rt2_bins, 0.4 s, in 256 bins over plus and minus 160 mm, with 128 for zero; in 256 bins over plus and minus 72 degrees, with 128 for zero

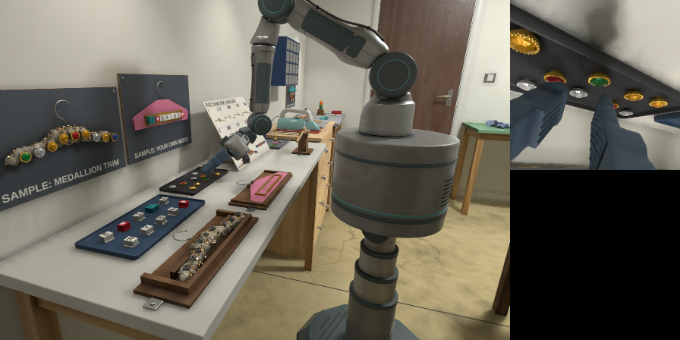R 521 311 44, 45 62 -64, -72 68 14, 26. Base. Camera -269 975 350, 62 -73 -29, -76 -65 0

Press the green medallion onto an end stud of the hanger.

0 127 137 127 129 128 112 182 128 128 128
